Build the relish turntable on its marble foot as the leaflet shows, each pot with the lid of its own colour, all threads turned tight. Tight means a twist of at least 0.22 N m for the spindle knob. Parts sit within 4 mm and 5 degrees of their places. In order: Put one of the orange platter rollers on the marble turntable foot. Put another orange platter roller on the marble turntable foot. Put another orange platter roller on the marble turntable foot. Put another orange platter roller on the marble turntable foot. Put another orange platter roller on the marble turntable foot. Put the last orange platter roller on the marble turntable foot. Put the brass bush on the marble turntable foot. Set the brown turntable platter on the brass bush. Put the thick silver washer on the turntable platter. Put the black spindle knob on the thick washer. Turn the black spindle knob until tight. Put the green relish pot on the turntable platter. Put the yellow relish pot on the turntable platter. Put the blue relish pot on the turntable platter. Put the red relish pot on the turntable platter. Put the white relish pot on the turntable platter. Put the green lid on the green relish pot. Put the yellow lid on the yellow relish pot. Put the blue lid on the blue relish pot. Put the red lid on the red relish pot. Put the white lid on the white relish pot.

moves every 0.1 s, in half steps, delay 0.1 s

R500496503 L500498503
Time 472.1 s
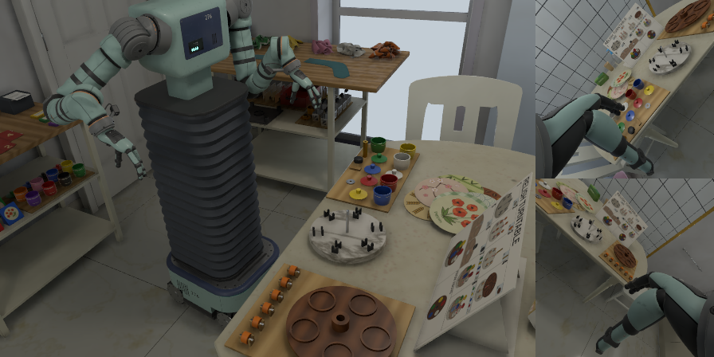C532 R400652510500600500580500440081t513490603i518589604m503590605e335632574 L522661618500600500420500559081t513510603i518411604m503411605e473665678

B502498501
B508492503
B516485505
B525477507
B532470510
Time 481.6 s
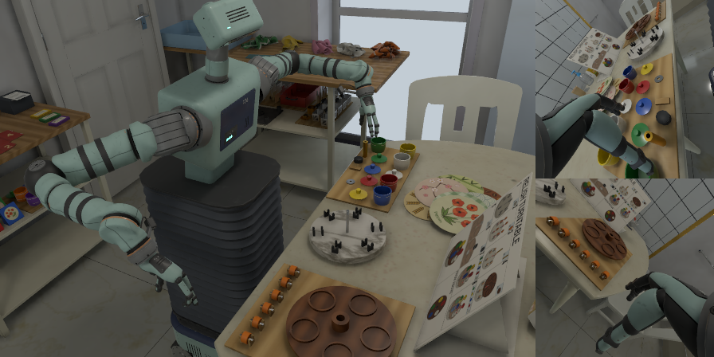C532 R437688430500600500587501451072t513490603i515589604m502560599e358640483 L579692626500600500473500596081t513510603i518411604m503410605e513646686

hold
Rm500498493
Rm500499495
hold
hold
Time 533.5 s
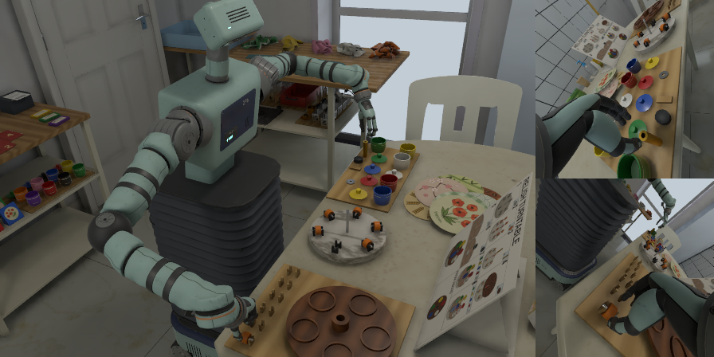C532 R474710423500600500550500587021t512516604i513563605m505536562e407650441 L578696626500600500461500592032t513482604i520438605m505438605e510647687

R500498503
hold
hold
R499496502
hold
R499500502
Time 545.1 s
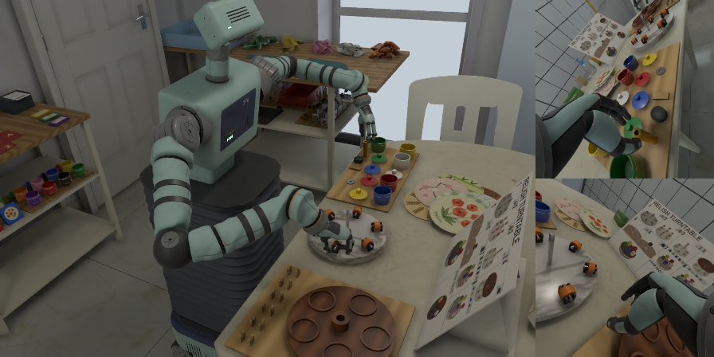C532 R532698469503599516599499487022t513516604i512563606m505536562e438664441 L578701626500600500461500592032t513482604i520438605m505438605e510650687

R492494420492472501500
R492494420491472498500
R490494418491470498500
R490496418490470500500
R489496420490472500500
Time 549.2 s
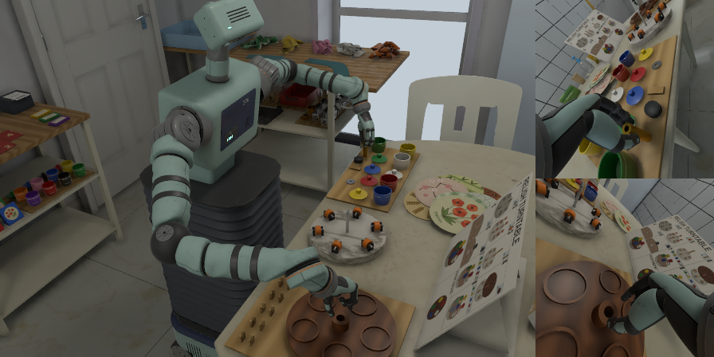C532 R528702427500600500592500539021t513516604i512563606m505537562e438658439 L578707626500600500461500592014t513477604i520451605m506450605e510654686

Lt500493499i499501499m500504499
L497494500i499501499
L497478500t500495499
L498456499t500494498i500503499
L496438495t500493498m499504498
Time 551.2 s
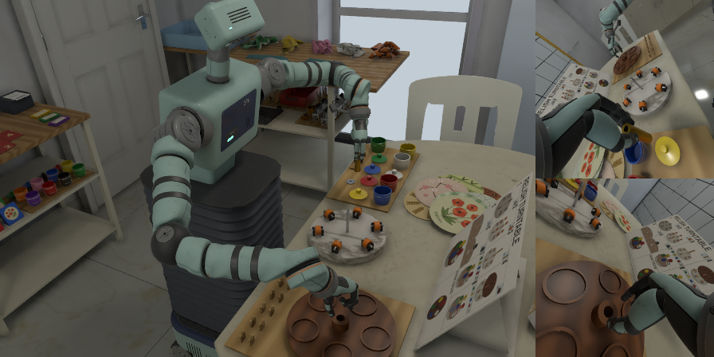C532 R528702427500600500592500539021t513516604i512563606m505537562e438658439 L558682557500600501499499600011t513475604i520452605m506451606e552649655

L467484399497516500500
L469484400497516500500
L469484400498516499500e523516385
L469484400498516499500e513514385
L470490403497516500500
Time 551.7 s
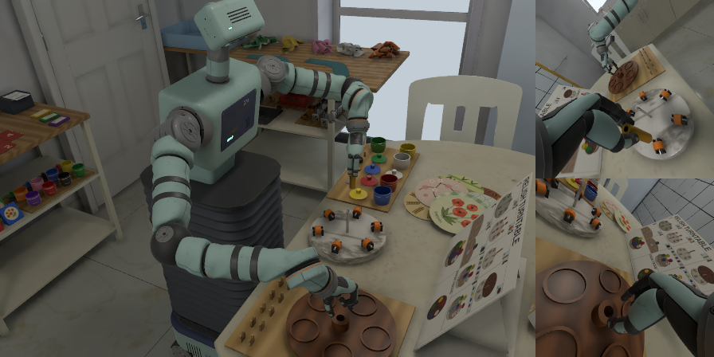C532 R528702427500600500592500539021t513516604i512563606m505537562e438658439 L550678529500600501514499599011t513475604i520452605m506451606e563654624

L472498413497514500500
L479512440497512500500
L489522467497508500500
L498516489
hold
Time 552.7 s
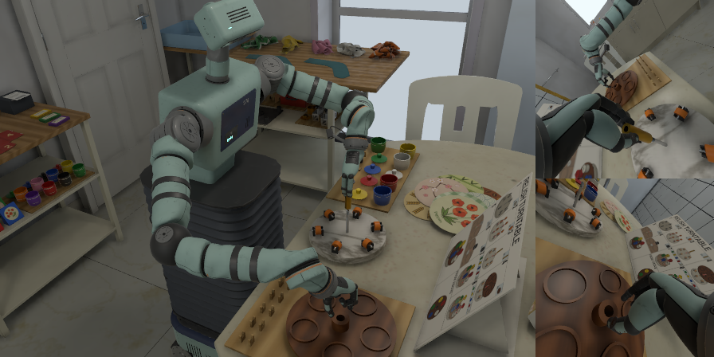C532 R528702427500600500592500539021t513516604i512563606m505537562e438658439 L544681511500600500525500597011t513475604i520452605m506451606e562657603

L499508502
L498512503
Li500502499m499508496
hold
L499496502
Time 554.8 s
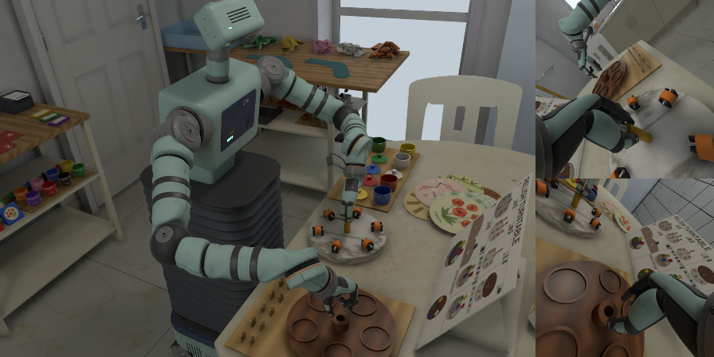C532 R528702427500600500592500539021t513516604i512563606m505537562e438658439 L544703511500600500525500597010t513475604i520452604m505452605e556671605

hold
Rt500497501i501504501m500500504
Rt499489501i502511501m499504519
Rt500481500i504519500m498524537
Rt500478498i504521498m499544536
Ri504513498m501544522
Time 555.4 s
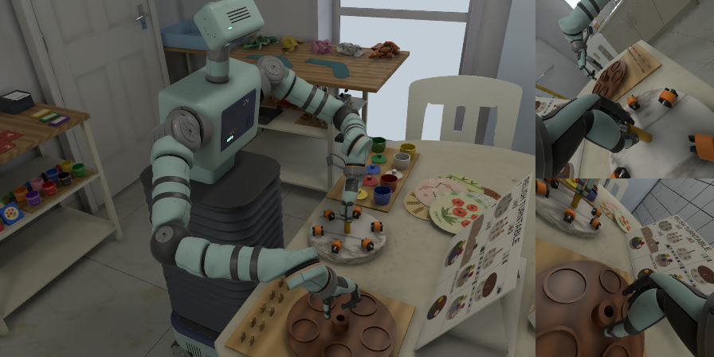C532 R528702427500600500592500539049t513502605i515578606m504548592e438658439 L544703511500600500525500597010t513475604i520452604m505452605e556671605

Rt500491498i504507498m502531506
Ri503503499m502516500
hold
Rm500503500
hold
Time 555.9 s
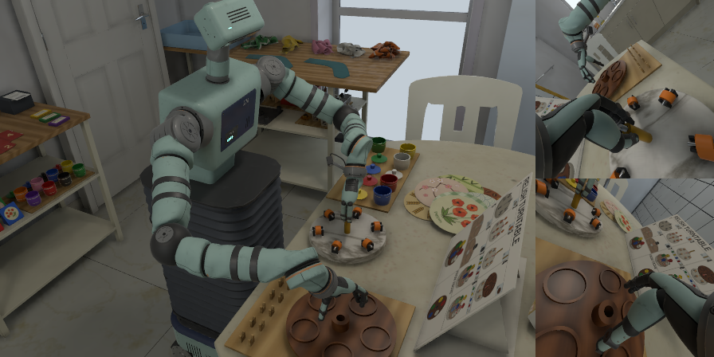C532 R528702427500600500592500539081t513490603i520589604m506590605e438658439 L544703511500600500525500597010t513475604i520452604m505452605e556671605

Rt500506501i500496501m500497500 Lt500490498i499502500m500506497
R498494503500496500500t500512501i500489501m500492500 L499496502500502500500t500496499i500501500m500502499
R498490503500490500500t500515501i500485501m500488500 Lt500501500i500499500m500499500
R499498504500488500500t500512500i500488500m500487500 L499498502500504500500
R500510503500488500500t500505500i500495500m500489500 L498496503t500501500i500498500m500498500
R500514503500488500500t500503500i500497500m500495500 L498486503t500502500i500497500m500498500
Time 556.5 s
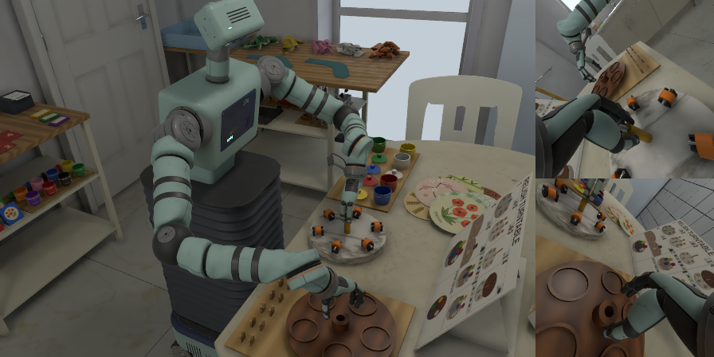C532 R528703427500600500589500545057t513505604i520573605m506576605e439658439 L544703511500600500527500596013t512477604i520451605m505451605e556670605

R498512503500490500500m500497500 L499474502t500504500i500495500m500495500
R498506503500494500500 L500458507t500508500i500490500m500489500
L501442516t500506500
L508448543t500502500i500494500m500493500
L514466575
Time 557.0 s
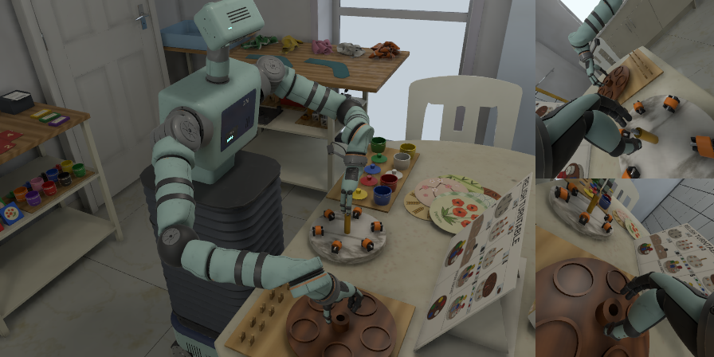C532 R528706427500600501586499551052t513507605i520572605m506572605e441660440 L544693513500600500527500596031t512484604i520441605m505440605e559665605

L518484597
L518498607i500499500
L519508609e482498606
L519512609e472496606
L519512609502498501500e468484608
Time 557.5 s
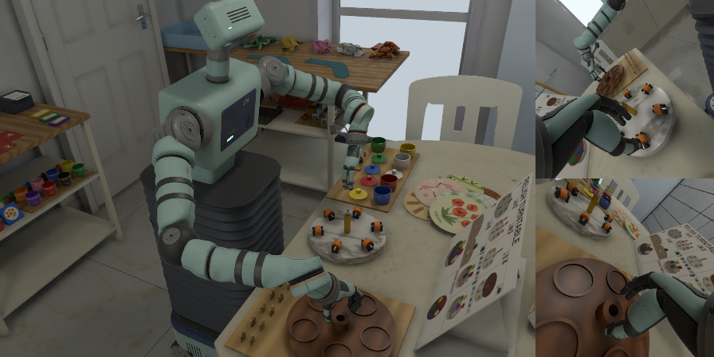C532 R528705427500600501586500551052t513507605i520572605m506572605e441660440 L550692540500600499527501596032t512483604i520439605m505439605e559662631

L519510609e463476604
L519510609e456472597
L521512610
L519516609
L517522602501498498500
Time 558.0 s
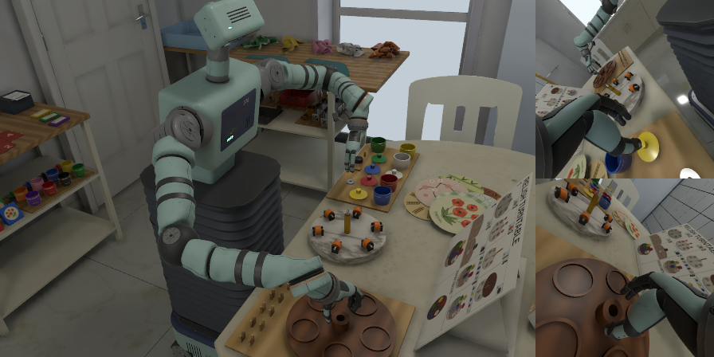C532 R528705427500600501586500551052t513507605i520572605m506572605e441660440 L555695569500600499526501597032t512483604i520439605m505439605e547655660

L513530577
L508534546
L503522522502500501500
L500506507
hold
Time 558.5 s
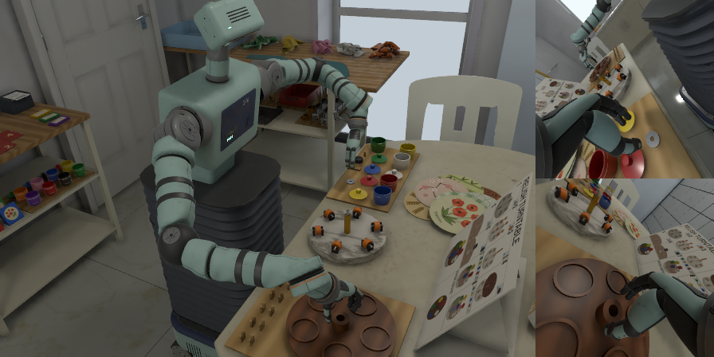C532 R528705427500600501586500551052t513507605i520572605m506572605e442660440 L558702584500600499525501597032t512483604i520439605m505439605e537650672

hold
R497510500
R497524500
R499528502
R499524502497500500500
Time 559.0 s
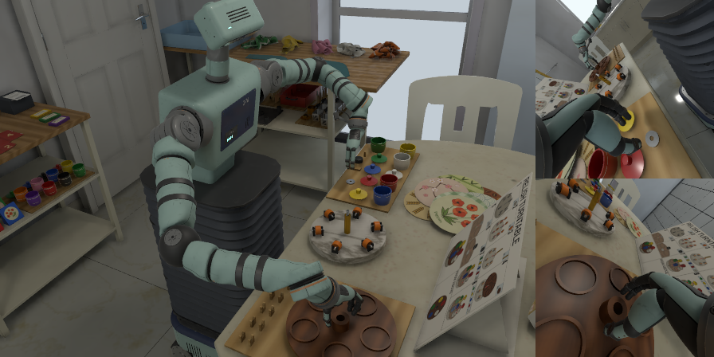C532 R528709427500600501586500551052t513507605i520572605m506572605e442662441 L558702584500600500525500597032t512483604i520439605m505439605e537649672

R499514502
hold
hold
R497496500
Rt500503500i500497500m500497500
Rt500505500i500495500m500495500
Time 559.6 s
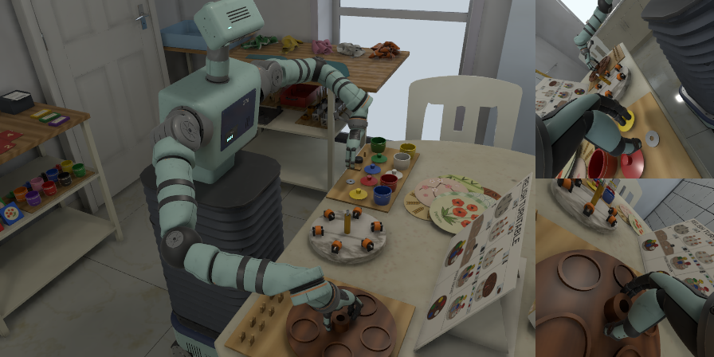C532 R528712427500600499586501551052t513507605i520572605m506572605e442663442 L558702584500600500525500597032t512483604i520439605m505439605e537649672

Ri500495500m500495500
Rt500504500i500495500m500495500
Rt500504500i500495500m500495500
Rt500504500i500495500m500495500
Rt500504500i500495500m500495500
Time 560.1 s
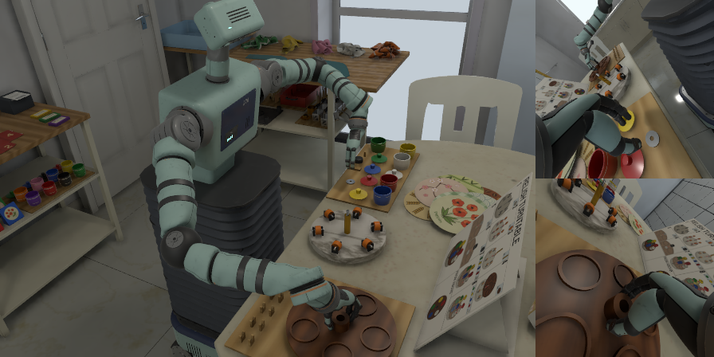C532 R528712427500600499586501551038t513513605i520564605m505564605e442663442 L558702584500600500525500597032t512483604i520439605m505439605e537649672

Rt500504500i500495500m499500500
Rt500501500i500499500m500499500
Rt501512498i499495499m500494498
Rt502523494i499489497m500489496
Rm500490497
R499494502t502522494i499488497m500489497
R499478502
R499456504
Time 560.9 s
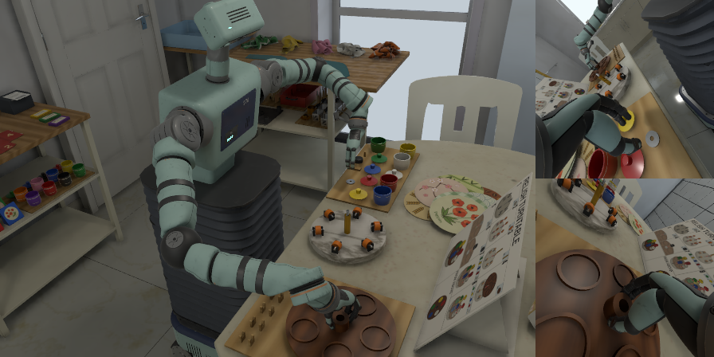C532 R528712427500600499586501551031t513517604i521561605m505560605e442663442 L558702584500600500525500597032t512483604i520439605m505439605e537649672

R502436521t502525493i498486497m500489497
R505422544t502527491i497484496m500487496
R512432568t503530489i497483495m499486495
R516448586
R518462597
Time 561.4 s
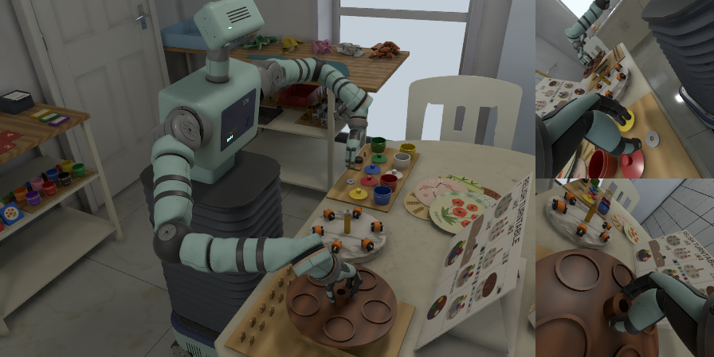C532 R529699434500600499586501551030t513517604i520560605m505560605e440657439 L558702584500600500525500597032t512483604i520439605m505439605e537649672

R517474602503498500500
R517478602
R519480603
R519482603
R519482603
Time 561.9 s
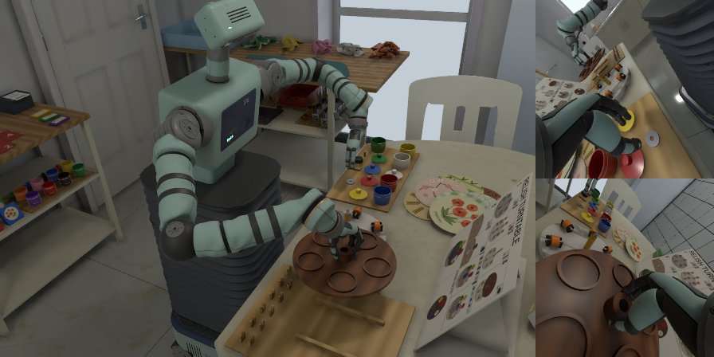C532 R535691463500600499586501551030t513518604i520561605m504560605e445656439 L558702584500600500525500597032t512483604i520439605m505439605e537649672

R517480602
R516480599
R517482602501498498500
R517482602
R516488596e564514535
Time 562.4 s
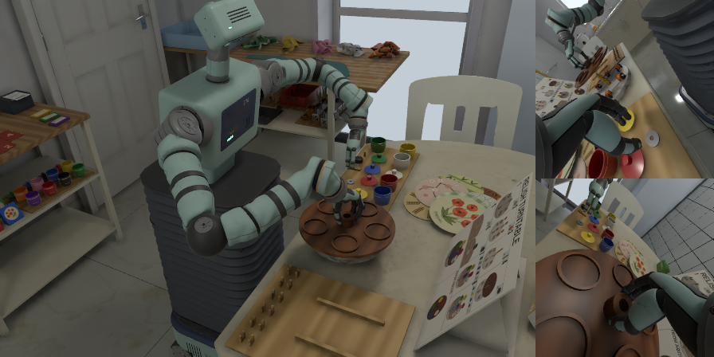C532 R541687492500600500586500552030t513518604i520561605m504560605e459657443 L558702584500600500525500597032t512483604i520439605m505439605e537649672

R513496587
R509510562
R503518532
R499512512
R496502502
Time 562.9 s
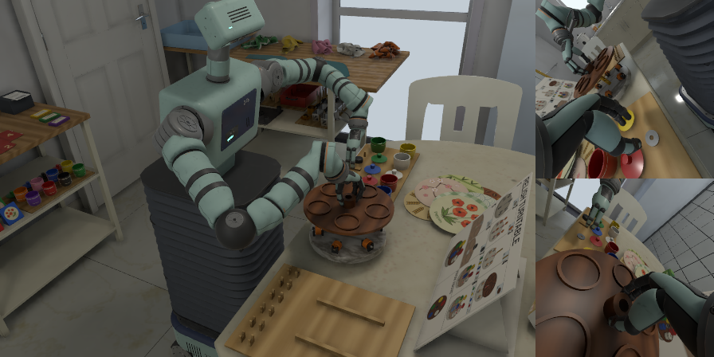C532 R544688511500600500586500552030t513518604i520561605m504560605e471661451 L558702584500600500525500597032t512483604i520439605m505439605e537649672

hold
hold
R498504499
R497512498500500497500t502529490i498482495m501486495
R497514498
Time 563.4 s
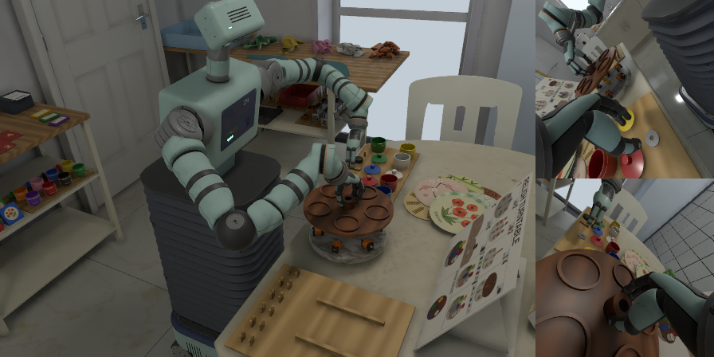C532 R545691512500600500586500552030t513518604i520561605m504560605e471662451 L558702584500600500525500597032t512483604i520439605m505439605e537649672

R497516498
R496516499
R497512500
R497506500
hold
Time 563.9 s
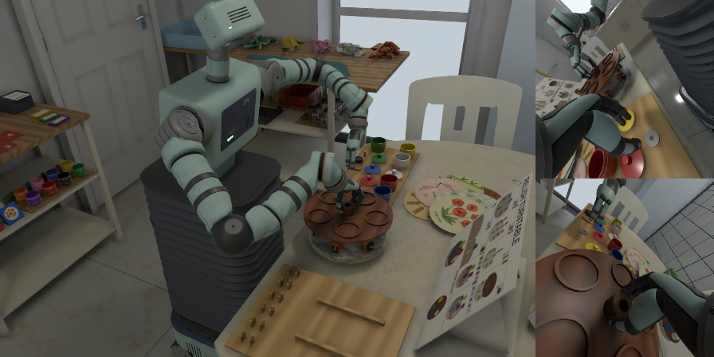C532 R544695511502600500585499552030t513518604i521561605m505560605e469665452 L558702584500600500525500597032t512483604i520439605m505439605e537649672

hold
hold
R498494499
R498486499
R498486499500502500500
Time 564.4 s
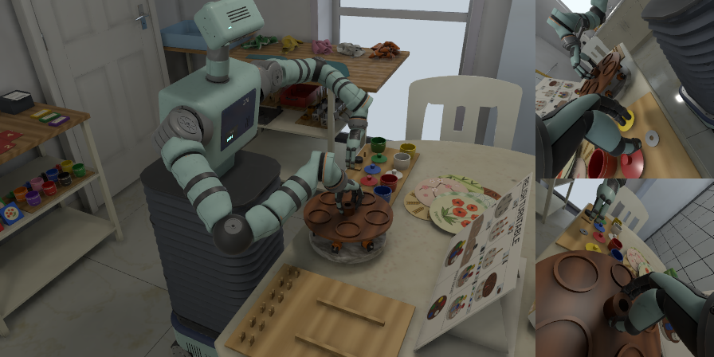C532 R544695511501600500585499552030t512518604i521560605m505560605e469665452 L558702584500600500525500597032t512483604i520439605m505439605e537650672

hold
hold
R496494499
hold
R498496499498504499500
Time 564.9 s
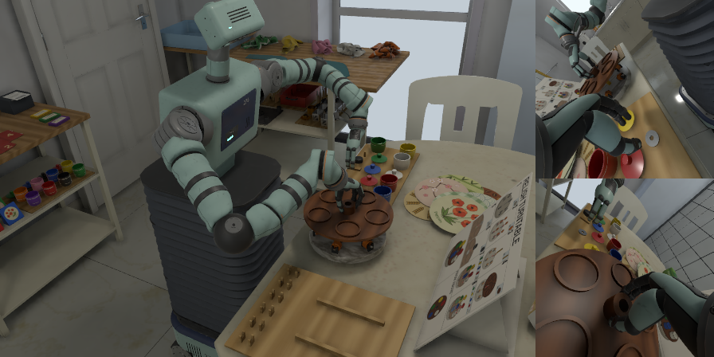C532 R544694511501600500586499551030t512518604i521561605m505560605e470664452 L558702584500600500525500597032t512483604i520439605m505439605e537649672

R498498499498508499500
R497504500500506497500t504529490
R497510500
hold
R497502498
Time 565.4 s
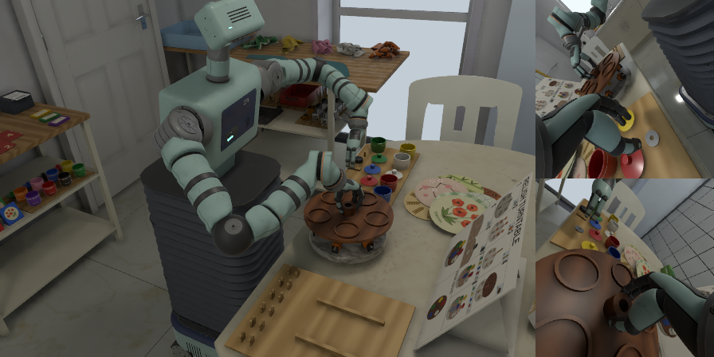C532 R545695511503600499588498548030t513518604i521561605m505560605e469665452 L558702584500600500525500597032t512483604i520439605m505439605e537649672

hold
hold
R497494498
R497486498
R497486500500500500500
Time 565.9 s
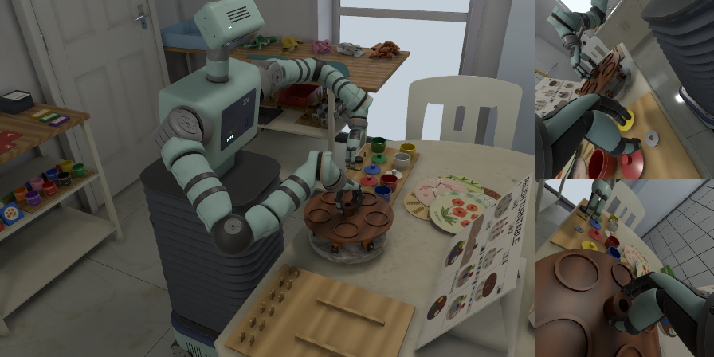C532 R544695511502600499588498548030t513518604i521561605m505560605e469665452 L558702584500600500525500597032t512483604i520439605m505439605e537650672

R497490500
hold
hold
R498496499500498500500t504530489i496481494m500487495
R497498498
